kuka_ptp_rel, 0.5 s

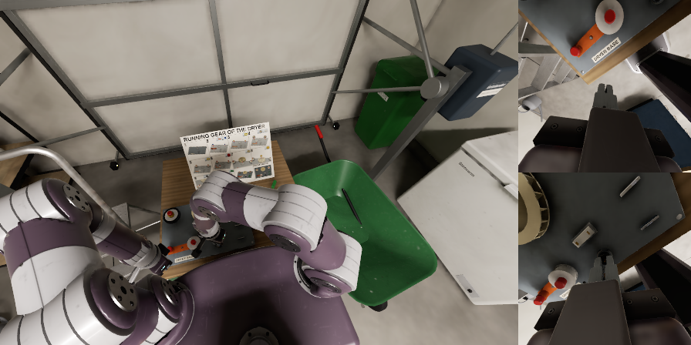R joints -51 40 54 71 0 15 82, 289 93 55, 0 0 -100, -51 -86 0, 8. L joints 26 -3 75 110 10 -1 -84, 226 271 134, 0 1 -100, -74 -67 -1, 2. Torso joints 890. Base. Camera 12 -16 896, 56 -15 -82, -25 -97 0

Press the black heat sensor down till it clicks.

R: PTP_REL {A1 -0.03, A2 2.42, A3 -0.11, A4 -1.63, A5 0.01, A6 -0.68, A7 0.03}
R: GRIP(9.2)
L: GRIP(5.9)
